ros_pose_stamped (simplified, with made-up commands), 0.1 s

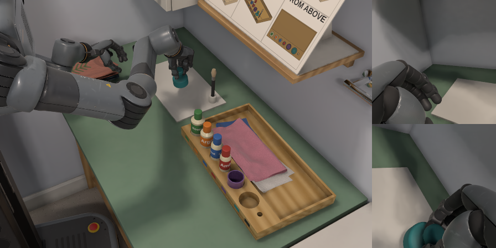R 550 211 114, 0 0 -100, 71 71 0, 15, tips 16 30 123, 25 63 125, 6 59 124, -13 42 57. L 361 289 136, 54 -4 -84, -46 -85 -26, 30, tips 17 -23 124, 26 -70 125, 6 -71 124, -13 -40 67. Camera 260 -930 991, 19 70 -69, 96 -27 -1
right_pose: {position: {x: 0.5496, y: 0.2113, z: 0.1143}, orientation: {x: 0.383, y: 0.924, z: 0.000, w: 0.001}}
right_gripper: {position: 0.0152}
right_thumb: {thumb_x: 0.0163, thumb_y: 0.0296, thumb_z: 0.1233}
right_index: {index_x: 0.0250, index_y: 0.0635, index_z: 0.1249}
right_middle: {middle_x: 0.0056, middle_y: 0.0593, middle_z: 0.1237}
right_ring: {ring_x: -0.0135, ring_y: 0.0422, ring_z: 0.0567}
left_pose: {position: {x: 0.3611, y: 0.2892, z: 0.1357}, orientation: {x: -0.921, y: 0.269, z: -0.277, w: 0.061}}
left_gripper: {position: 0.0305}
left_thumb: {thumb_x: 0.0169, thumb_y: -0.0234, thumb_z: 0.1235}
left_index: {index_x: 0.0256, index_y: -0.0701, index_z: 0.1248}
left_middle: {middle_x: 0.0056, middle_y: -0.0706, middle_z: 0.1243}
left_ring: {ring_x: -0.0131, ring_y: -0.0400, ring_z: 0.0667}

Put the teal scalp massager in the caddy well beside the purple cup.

right_pose: {position: {x: 0.5425, y: 0.1811, z: 0.1299}, orientation: {x: 0.387, y: 0.922, z: -0.002, w: -0.003}}
right_gripper: {position: 0.0000}
right_thumb: {thumb_x: 0.0193, thumb_y: 0.0474, thumb_z: 0.1181}
right_index: {index_x: 0.0240, index_y: 0.0516, index_z: 0.1208}
right_middle: {middle_x: 0.0056, middle_y: 0.0534, middle_z: 0.1206}
right_ring: {ring_x: -0.0134, ring_y: 0.0426, ring_z: 0.0562}
left_pose: {position: {x: 0.3609, y: 0.2889, z: 0.1358}, orientation: {x: -0.921, y: 0.269, z: -0.277, w: 0.062}}
left_gripper: {position: 0.0307}
left_thumb: {thumb_x: 0.0168, thumb_y: -0.0229, thumb_z: 0.1235}
left_index: {index_x: 0.0259, index_y: -0.0701, index_z: 0.1248}
left_middle: {middle_x: 0.0056, middle_y: -0.0711, middle_z: 0.1246}
left_ring: {ring_x: -0.0132, ring_y: -0.0400, ring_z: 0.0668}
